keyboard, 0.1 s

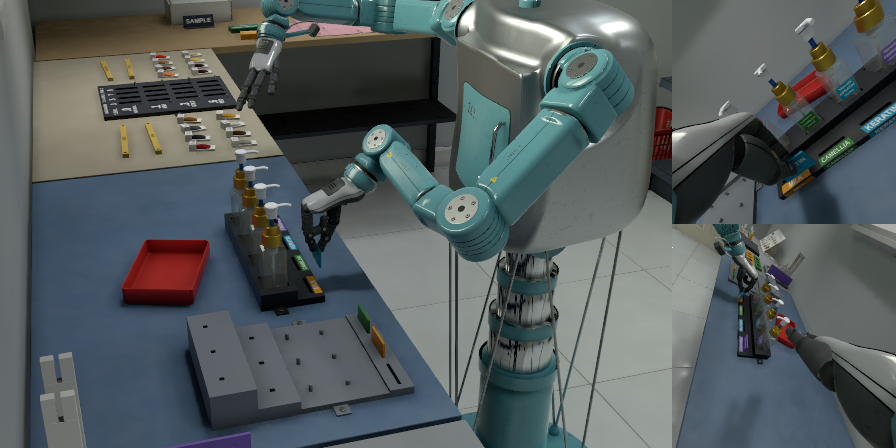R -155 622 1920, 0 100 -1, -39 0 -92, 30, tips 56 104 75, 26 143 97, 4 153 102. L -37 760 1493, -13 99 -6, 92 14 35, 0, tips 15 -40 124, 16 -54 125, 6 -45 63. Base. Camera 839, 0 43 90, 100 0 0

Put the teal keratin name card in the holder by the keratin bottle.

L> a10 f3 w21
